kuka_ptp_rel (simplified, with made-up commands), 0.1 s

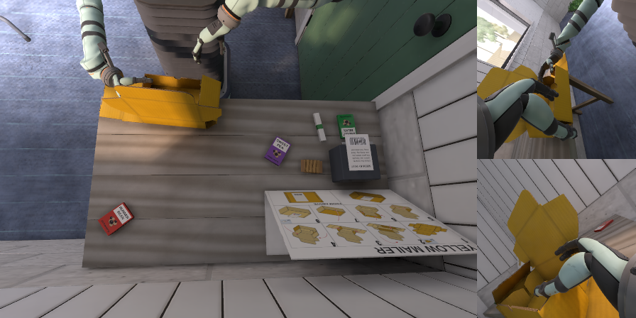R joints 8 13 -9 95 121 -44 0, 468 -80 835, 7 100 0, 99 -7 15, 68, tips 15 -1 105, 18 80 105, 1 79 105. L joints 35 59 -43 142 64 -73 30, 355 110 863, 20 -1 -98, -40 91 -9, 67, tips 13 0 104, 17 -79 107, 3 -79 105. Torso joints 214. Base. Camera 813 144 1500, -20 7 -98, 1 100 7

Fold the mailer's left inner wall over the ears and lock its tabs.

R: GRIP(69.0)
R: SET_thumb({thumb_x -1.2, thumb_y -0.5, thumb_z -0.1})
L: PTP_REL {A1 -0.46, A2 2.80, A3 1.08, A4 -2.02, A5 2.52, A6 6.48, A7 -9.04}
L: GRIP(68.0)
L: SET_thumb({thumb_x 0.0, thumb_y 3.2, thumb_z 0.1})
